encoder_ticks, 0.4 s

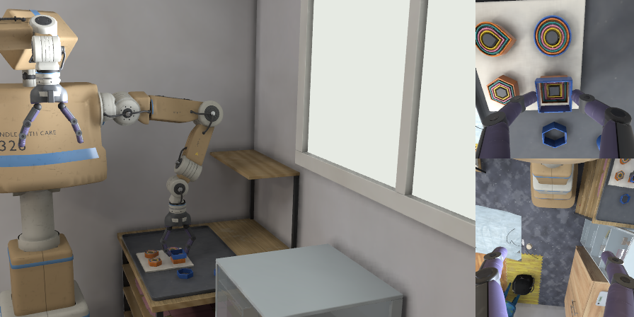R joints 145 -16 -98 72 -84 57 88, 284 25 513, 0 0 -100, 0 100 0, 126, tips 0 -74 146, 0 74 147. L joints -10 89 -68 122 -13 -32 2, 60 452 50, 0 0 -100, 8 100 0, 44, tips 0 30 146, 0 -30 146. Torso joints 592. Base. Camera 1780 -155 781, -88 43 -21, 43 90 1
3696,1863,933,2871,1090,2696,3047,126,0,-74,146,0,74,147,1932,3063,1273,3438,1897,1679,2074,44,0,30,146,0,-30,146,592,0,0,2048

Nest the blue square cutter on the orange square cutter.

3696,1863,933,2871,1090,2696,3047,126,0,-74,146,0,74,147,1933,3042,1274,3415,1894,1682,2063,29,0,21,144,0,-17,143,592,0,0,2048
